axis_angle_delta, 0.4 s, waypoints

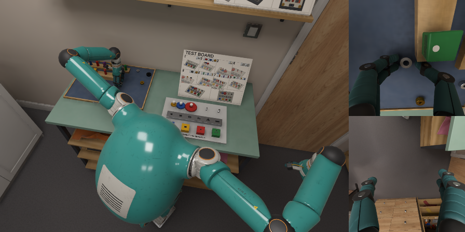R 271 -555 1013, 0 0 -100, 89 46 0, 126, tips 0 -75 146, 12 74 147, -12 74 147. L 342 559 827, 0 0 -100, 93 37 0, 34, tips 0 26 145, 12 -25 146, -12 -25 147. Base. Camera -279 -306 1824, 50 33 -80, 60 -80 5

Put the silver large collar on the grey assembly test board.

right position: 0.0 0.0 0.0; index: 0.0 0.0 0.0; middle: 0.0 0.0 0.0
left position: 0.0 0.0 -0.1; rotation: 0.31 -0.93 -0.21 0.1; gripper: 2.3; thumb: 0.0 -0.6 0.0; index: 0.0 0.6 0.0; middle: 0.0 0.6 0.0
base: 0.0 0.0 0.0
